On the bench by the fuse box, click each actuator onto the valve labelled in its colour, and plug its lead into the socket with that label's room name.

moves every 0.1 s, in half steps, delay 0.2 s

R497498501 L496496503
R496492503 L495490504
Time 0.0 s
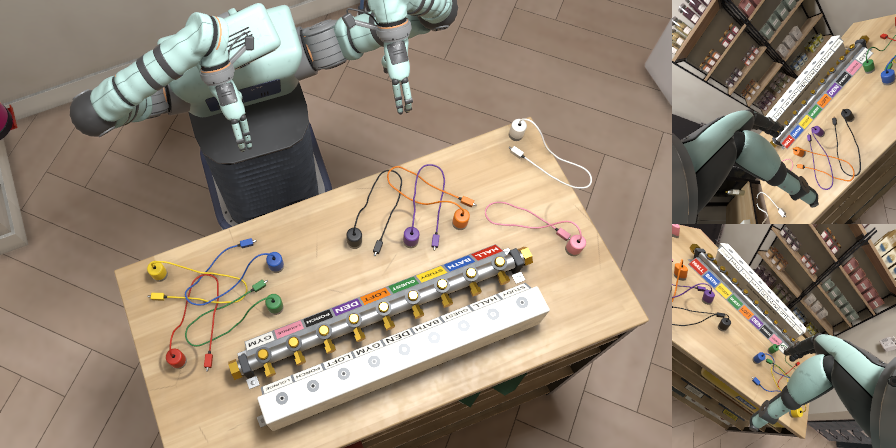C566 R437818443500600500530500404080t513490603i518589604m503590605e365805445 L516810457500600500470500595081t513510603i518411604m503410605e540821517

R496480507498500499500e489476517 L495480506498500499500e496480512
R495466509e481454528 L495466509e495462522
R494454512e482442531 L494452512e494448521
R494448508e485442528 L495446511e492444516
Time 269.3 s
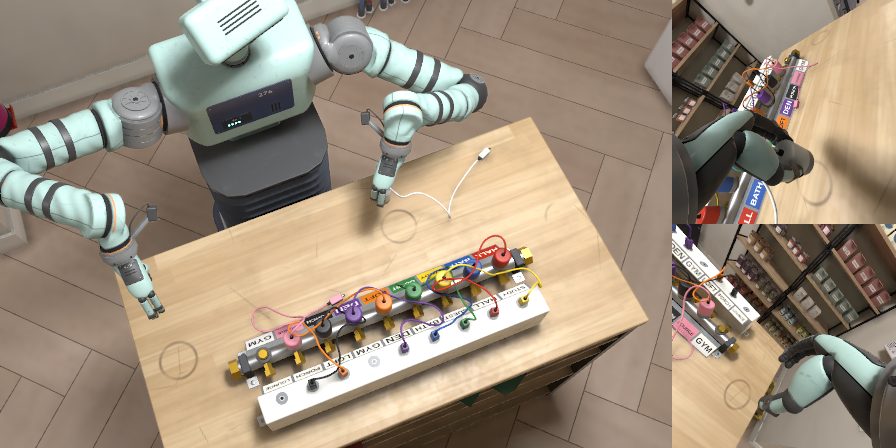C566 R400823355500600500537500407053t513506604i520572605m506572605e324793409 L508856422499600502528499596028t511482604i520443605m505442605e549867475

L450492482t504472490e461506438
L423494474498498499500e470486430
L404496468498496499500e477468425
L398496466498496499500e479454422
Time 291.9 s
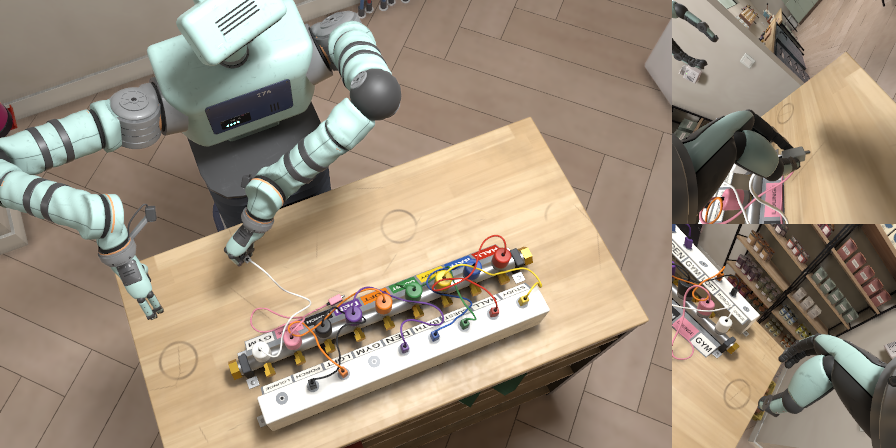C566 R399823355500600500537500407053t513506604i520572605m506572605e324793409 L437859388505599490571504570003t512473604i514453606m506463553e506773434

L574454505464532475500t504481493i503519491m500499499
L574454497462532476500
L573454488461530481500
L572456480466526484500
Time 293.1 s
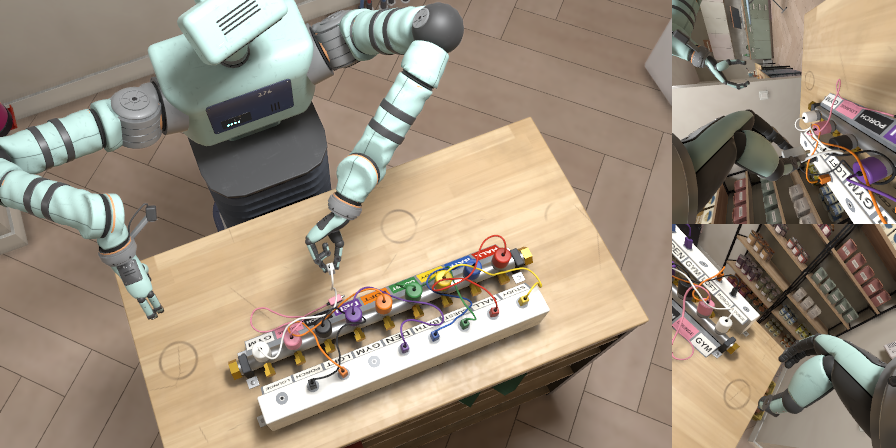C566 R399823355500600500537500407053t513506604i520572605m506572605e324793409 L485831368517571431596503527004t513474604i514453606m506462552e530764458

L545534425
L538548427
L530556434499500502500
L525558443
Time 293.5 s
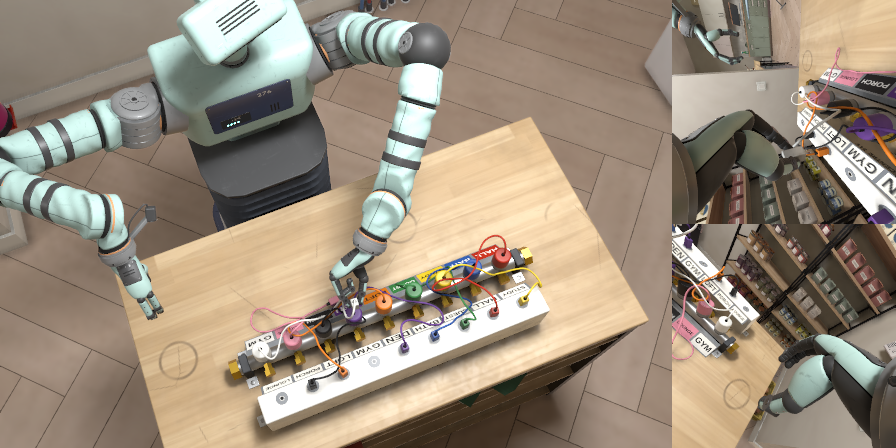C566 R399823355500600500537500407053t513506604i520572605m506572605e324793409 L495836352517571431596503527004t513474604i514453606m506462552e527768449

L520554451
L517546462
L511534475
L507522485
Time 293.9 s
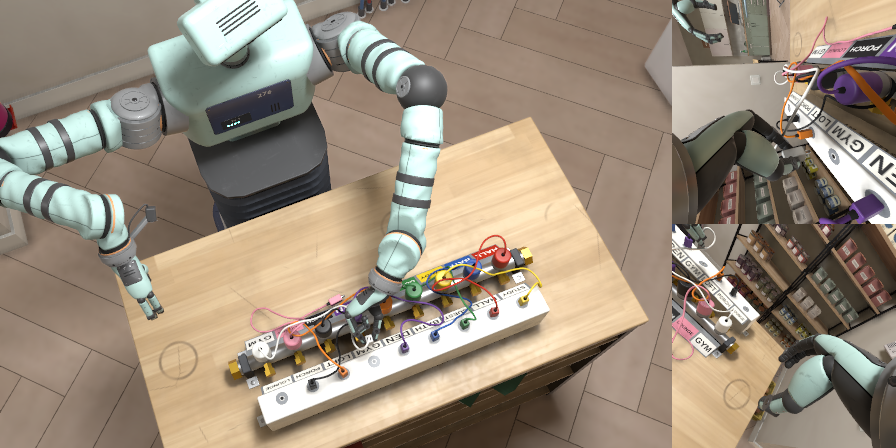C566 R399823355500600500537500407053t513506604i520572605m506572605e324793409 L501849337517571431596503527004t513474604i514453606m506462552e525784435

L504512493
L501504498
L502500501
L502498501
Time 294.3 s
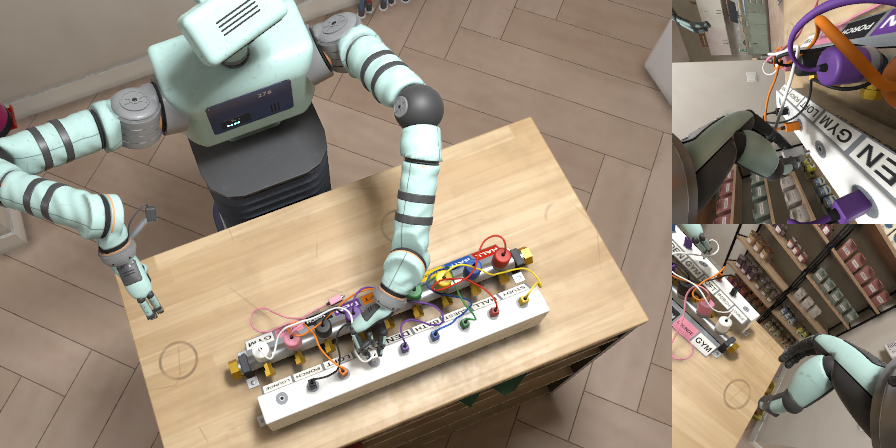C566 R399823355500600500537500407053t513506604i520572605m506572605e324793409 L502854334517571431596503527004t513474604i514453606m506462552e525788433

hold
hold
hold
L502504504499500502500
L502510504500500503500
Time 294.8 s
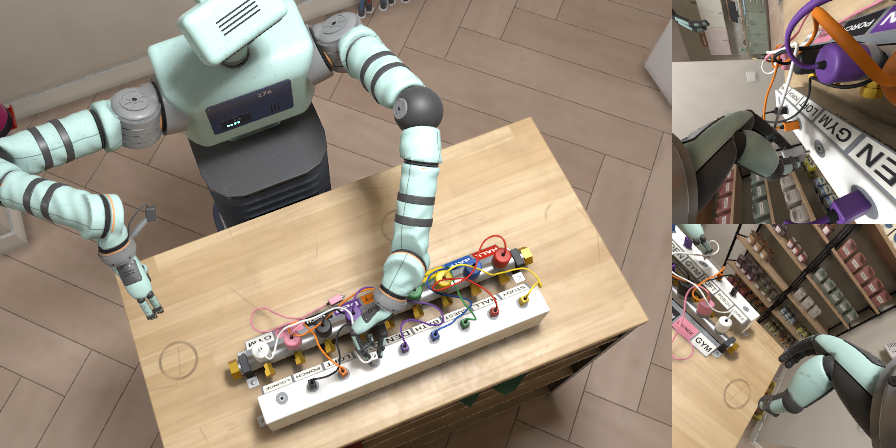C566 R399823355500600500537500407053t513506604i520572605m506572605e324793409 L502854333517571431596504527004t513474604i514453606m506462552e525789433

L502512504500500503500t501480493i503521490
L502512504
L502510504
L500508503
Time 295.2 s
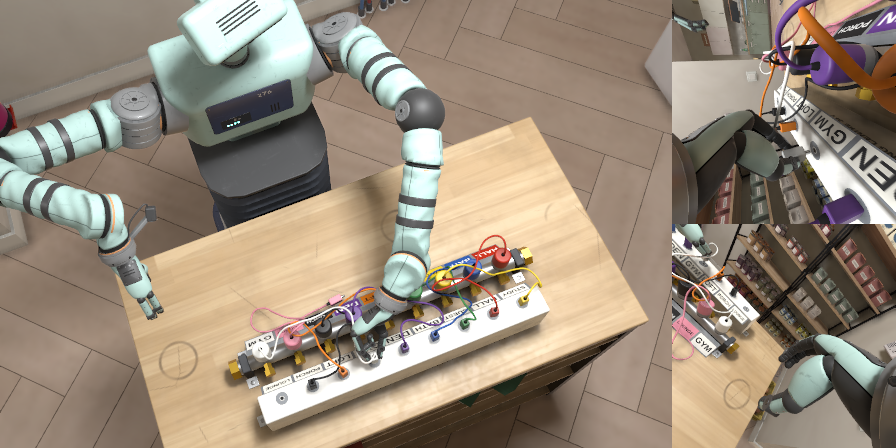C566 R399823355500600500537500407053t513506604i520572605m506572605e324793409 L502857333516571431596505527004t512474604i515454606m506462552e526791432

hold
hold
hold
L503500503
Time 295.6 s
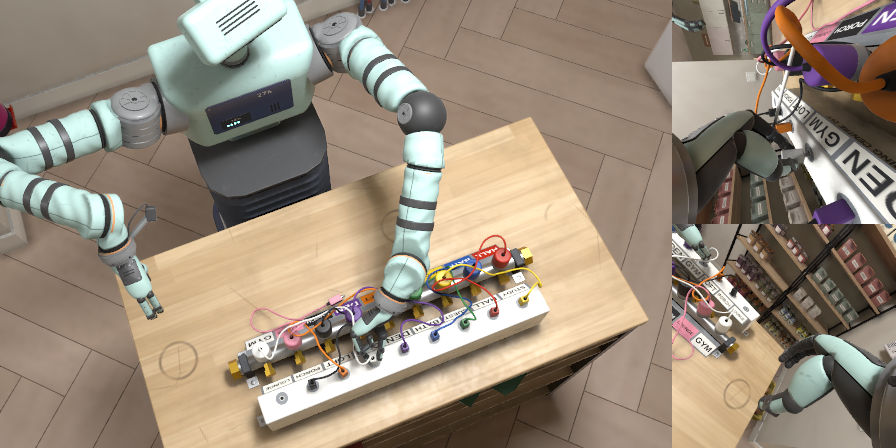C566 R399823355500600500537500407053t513506604i520572605m506572605e324793409 L502858333516571431596505527003t510473604i515454606m506462552e527792432

hold
L503500503
hold
L503494503
L503488503
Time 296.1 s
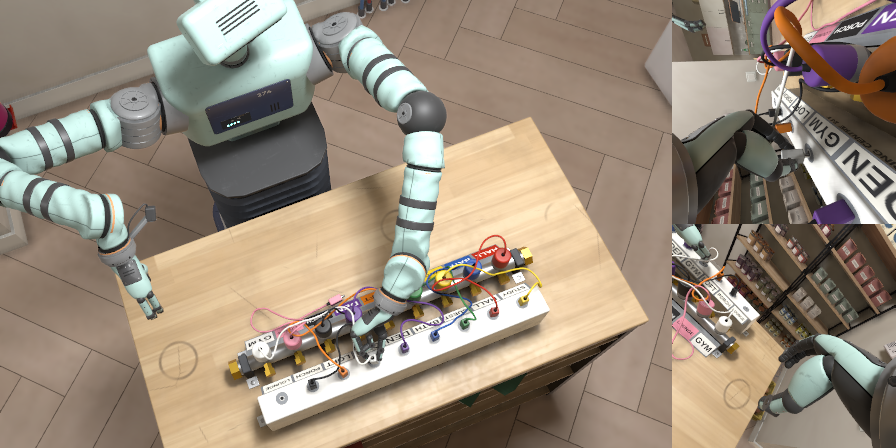C566 R399823355500600500537500407053t513506604i520572605m506572605e324793409 L502858333516571431596505527003t509473604i515454606m506462552e527792432

L503484503
L500484503
L499486504
hold
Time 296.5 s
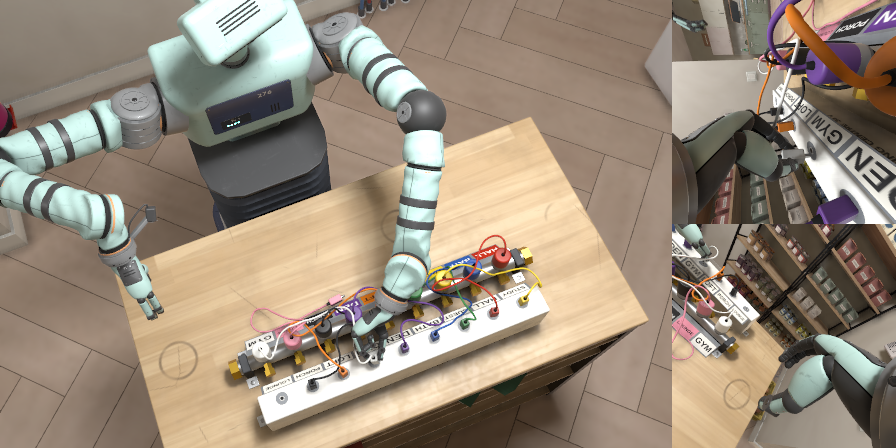C566 R399823355500600500537500407053t513506604i520572605m506572605e324793409 L503857333516571431596505527003t510473604i515454606m506462552e526791432

hold
hold
hold
hold
L502498504498500514500
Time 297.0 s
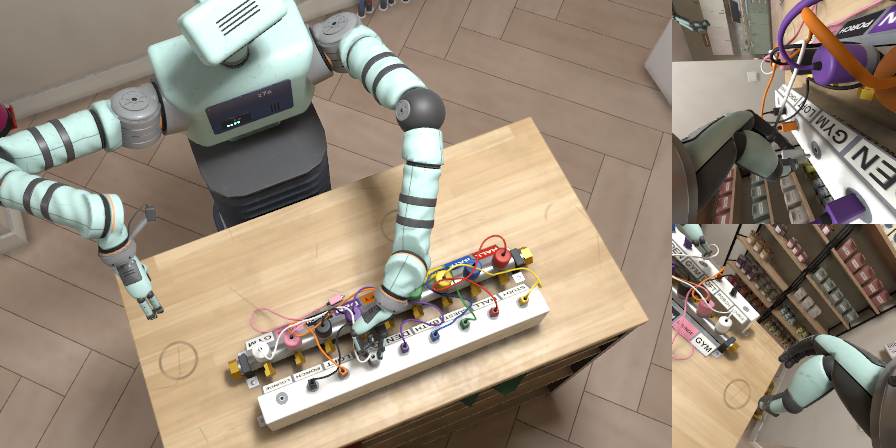C566 R399823355500600500537500407053t513506604i520572605m506572605e324793409 L503856333516571431596505527003t510473604i515454606m506462552e526790433

L503500505497500529500
L506506505497500529500
L507510504498502521500
L503510503498502512500
